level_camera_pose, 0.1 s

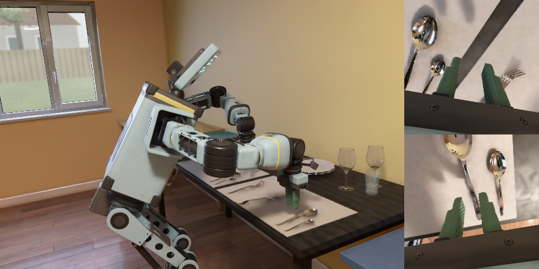R 291 498 1074, 2 100 1, 42 0 -91, 22. L 189 488 1518, 0 100 0, 71 0 -70, 32. Base. Camera 566, -1 21 98, 100 7 0
R573625518502600501542500409022 L547622629500600500571500430032 B500500500

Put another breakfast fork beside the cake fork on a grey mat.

R573623518 L549622629500600500573501432032
